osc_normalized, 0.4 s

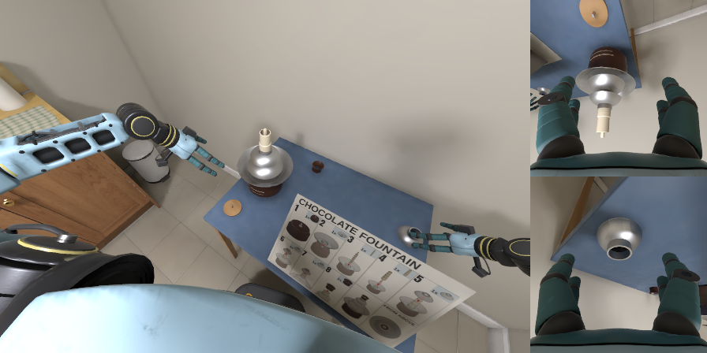R 468 -488 846, 47 26 -84, -50 86 -1, 112, tips 18 -66 131, 19 66 131, -19 66 131, -19 -66 131. L 465 306 1032, 41 -34 -85, 64 77 0, 112, tips 18 66 131, 19 -66 131, -19 -66 131, -19 66 131. Base. Camera 124 18 1464, 57 15 -80, 26 -97 0

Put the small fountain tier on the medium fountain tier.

[0.002, 0.003, -0.060, 0.000, 0.000, 0.000, -1.00, 0.000, 0.000, 0.000, 0.000, 0.000, 0.000, 0.000, 0.000, 0.000, 0.000, 0.000, 0.000, 0.002, 0.002, -0.003, 0.000, 0.000, 0.000, -1.00, 0.000, 0.000, 0.000, 0.000, 0.000, 0.000, 0.000, 0.000, 0.000, 0.000, 0.000, 0.000, 0.000, 0.000, 0.000]
